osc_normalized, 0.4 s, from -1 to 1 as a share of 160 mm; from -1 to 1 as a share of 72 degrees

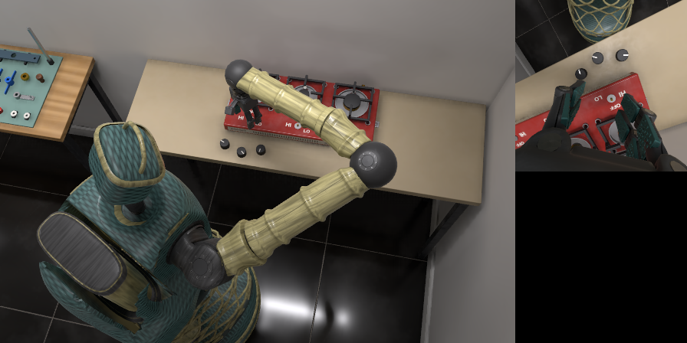R 526 34 978, 0 -1 -100, 24 97 -1, 63. Base. Camera -60 -636 2482, 27 31 -91, 63 -77 -8

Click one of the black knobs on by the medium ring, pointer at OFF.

[-0.351, 0.260, -0.306, 0.001, 0.000, 0.011, -0.07, 0.000, 0.000, 0.000]
